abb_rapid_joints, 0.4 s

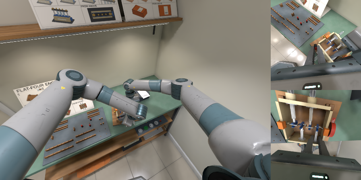R joints 70 18 -94 70 -93 83 52, 615 -102 75, -25 1 -97, 0 -100 -1, 21. L joints 87 -7 -125 97 64 -91 -3, 552 -8 133, 45 42 -79, 84 -50 21, 12. Torso joints 859. Base. Head -13 43. Camera 139 -21 789, 71 -17 -69, -23 -97 0
T_ROB_R: MoveAbsJ [69.7,18.4,-93.6,69.7,-93.1,82.8,51.6], vmax, fine, tool0;
T_ROB_R: g_MoveTo 21.1;
T_ROB_L: MoveAbsJ [86.6,-7.5,-125.2,97.5,63.8,-90.9,-2.6], vmax, fine, tool0;
T_ROB_L: g_MoveTo 11.9;
Set_torso [859.3];
Set_base [0.0,0.0,0.0];
Set_head [-13.2,43.0];

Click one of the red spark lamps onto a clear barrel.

T_ROB_R: MoveAbsJ [70.0,18.7,-93.5,70.5,-92.8,83.3,52.1], vmax, fine, tool0;
T_ROB_L: MoveAbsJ [88.8,-7.4,-122.4,101.3,67.2,-78.9,-38.5], vmax, fine, tool0;
T_ROB_L: g_MoveTo 0.2;
Set_torso [854.2];
